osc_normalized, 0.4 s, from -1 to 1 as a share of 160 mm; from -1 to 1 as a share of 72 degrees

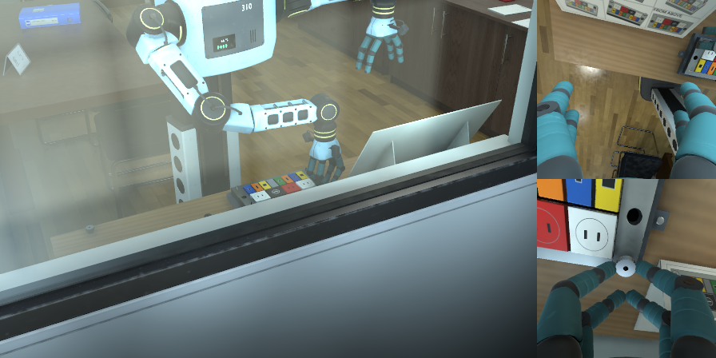R 393 106 64, 7 1 -100, -1 100 0, 18, tips 18 -18 131, 19 17 131, -19 7 128, -19 -9 128. L 322 361 337, 0 0 -100, 0 -100 0, 112, tips 19 66 131, 19 -66 131, -19 -66 131, -19 66 131. Base. Camera 1537 -896 966, -71 49 -51, 59 81 -3

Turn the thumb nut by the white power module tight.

[-0.044, 0.077, 0.002, 0.004, -0.002, 0.639, 0.52, 0.000, -0.012, 0.000, 0.000, 0.029, 0.001, 0.000, 0.072, 0.013, 0.000, -0.060, 0.013, 0.000, 0.000, 0.000, 0.000, 0.000, 0.000, -1.00, 0.000, 0.000, 0.000, 0.000, 0.000, 0.000, 0.000, 0.000, 0.000, 0.000, 0.000, 0.000, 0.000, 0.000, 0.000]
